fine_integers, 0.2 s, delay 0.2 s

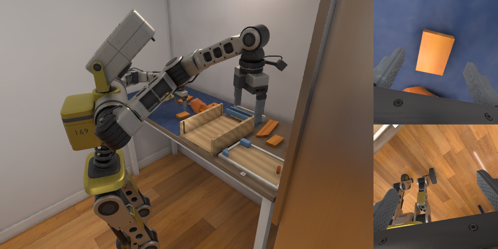R 453 -327 427, 0 0 -100, 0 -100 0, 110. L 446 464 82, -1 0 -100, -33 94 1, 84. Base. Camera 101 -886 748, 24 83 -50, 96 -29 -4
45336,-32729,42652,-31416,4,-2,11000,44613,46362,8212,5212,-30881,-57,8416,0,0,0

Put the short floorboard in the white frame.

45302,-32737,42679,-31416,2,1,11000,44832,46433,4978,5154,-30937,-34,8416,7,3,3
